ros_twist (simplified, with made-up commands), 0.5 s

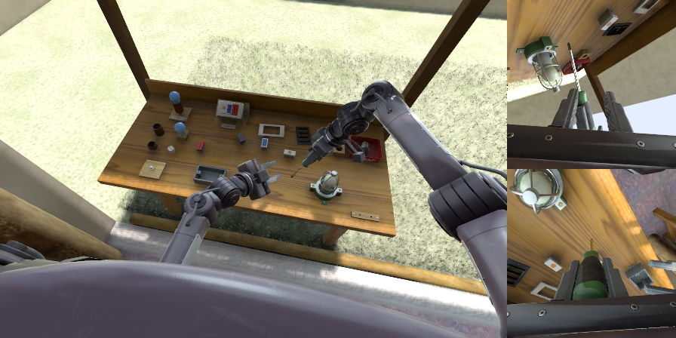R 593 -82 208, 0 32 -95, -83 53 17, 29. L 534 28 195, 72 -55 -42, 69 54 48, 34. Base. Head 11 57. Camera 124 13 840, 53 11 -84, 20 -98 0

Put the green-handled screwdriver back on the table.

right_twist: {linear: {x: -0.002, y: 0.007, z: 0.001}, angular: {x: 0.11, y: -0.25, z: 0.67}}
right_gripper: {position: 0.000}
left_twist: {linear: {x: 0.000, y: 0.000, z: 0.000}, angular: {x: 0.00, y: 0.00, z: 0.00}}
left_gripper: {position: 0.034}
cmd_vel: {linear: {x: 0.000, y: 0.000}, angular: {z: 0.000}}
head: {pan: 0.00, tilt: 0.00}
